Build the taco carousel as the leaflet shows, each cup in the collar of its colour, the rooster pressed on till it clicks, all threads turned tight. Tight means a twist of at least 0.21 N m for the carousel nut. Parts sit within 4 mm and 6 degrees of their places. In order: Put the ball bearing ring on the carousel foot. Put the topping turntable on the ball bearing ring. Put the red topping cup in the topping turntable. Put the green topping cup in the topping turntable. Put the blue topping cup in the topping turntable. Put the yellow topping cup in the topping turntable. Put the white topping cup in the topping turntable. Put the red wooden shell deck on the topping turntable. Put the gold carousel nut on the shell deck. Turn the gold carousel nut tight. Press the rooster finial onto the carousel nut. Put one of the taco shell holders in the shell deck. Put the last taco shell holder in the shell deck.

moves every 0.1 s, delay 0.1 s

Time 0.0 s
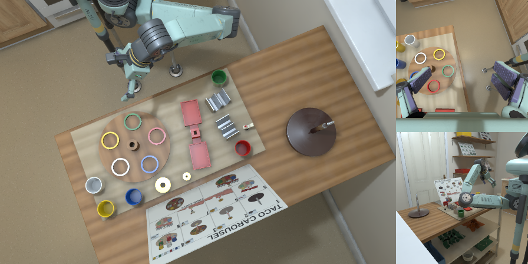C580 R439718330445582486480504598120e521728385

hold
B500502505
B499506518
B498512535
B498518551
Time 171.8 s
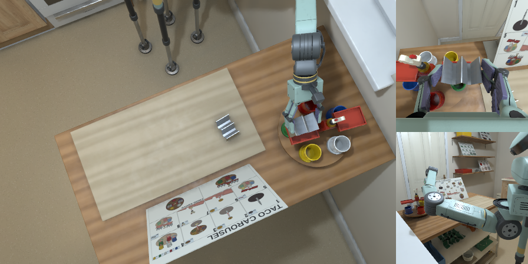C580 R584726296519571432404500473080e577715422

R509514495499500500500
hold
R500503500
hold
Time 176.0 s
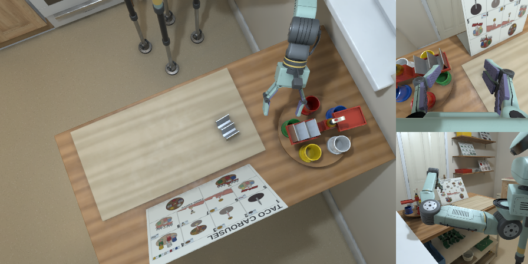C580 R563724308491570429401500513092e582720432

R471512502499519501500e500521492
R471515501500519500500e498520490
R472517500500518500500
R475518499499518501500
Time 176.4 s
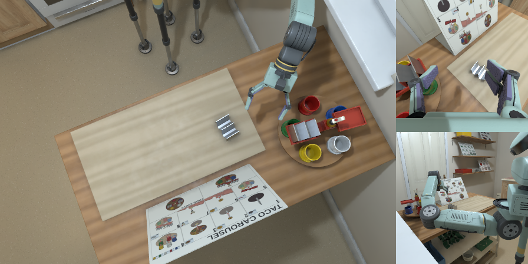C580 R550730308472569433408500539099e582728429

R476521498499519501500
R478522498499518501500
R480523498500518501500
R481525498500518500500
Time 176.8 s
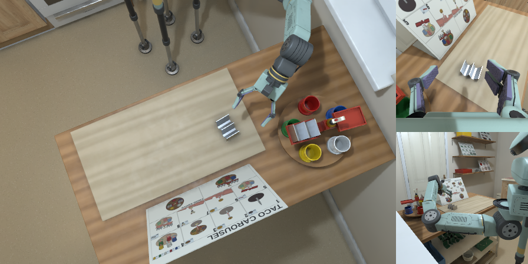C580 R539740308452568444424500565099e580738422

R483526497500518500500
R484526496499518501500
R485528496499516501500
R487528496500512500500
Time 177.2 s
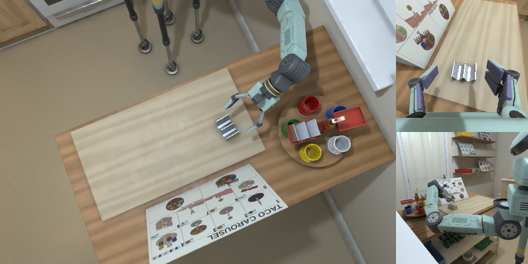C580 R533749306440567456441500580099e576743417

R490523497500508500500
R493516498
R498507499
hold
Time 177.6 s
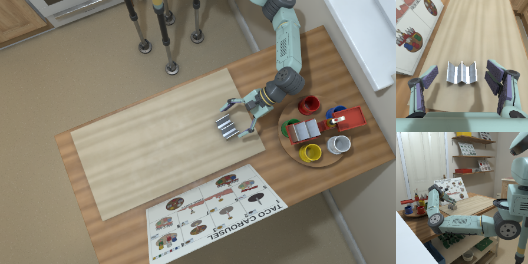C580 R530758305436567462449500586099e573748413

R500500500
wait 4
R499505499
R498511498
R497519497
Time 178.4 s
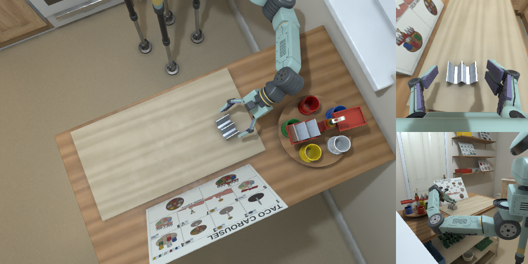C580 R529759305436567461449500586099e573750413

R496522497
R496518498
R497512498500500500472
R499505499
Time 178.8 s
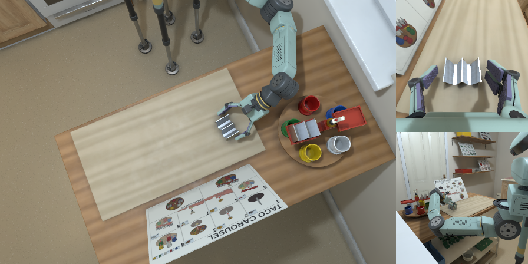C580 R528767304436567462449500586099e573753414

R499503500
hold
hold
hold
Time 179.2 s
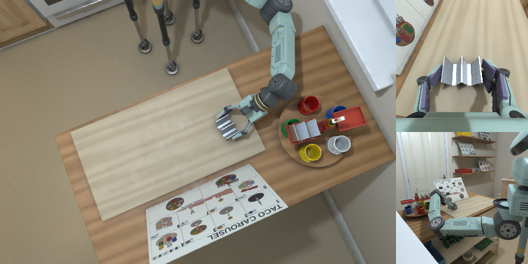C580 R527768304436567461449500586081e572754414

hold
hold
R500494499
R501486499
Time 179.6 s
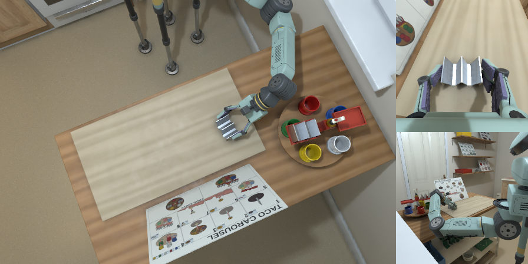C580 R528768304436567462449500586080e572754414

R503473497500499500500
R506463495500497500500
R511455495501493500500
R518450497500488500500
